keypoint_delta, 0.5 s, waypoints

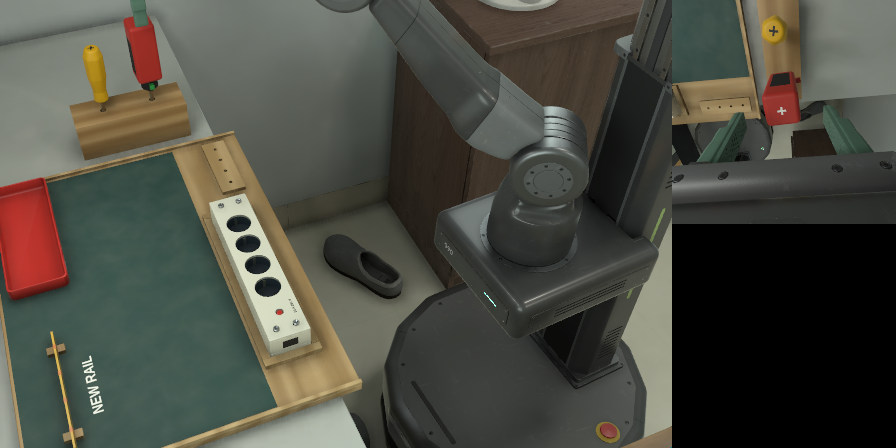R -318 656 1143, 0 100 0, -38 0 92, 80. Camera 910, 0 71 71, 100 0 0

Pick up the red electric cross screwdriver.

R502594498502501503493499499
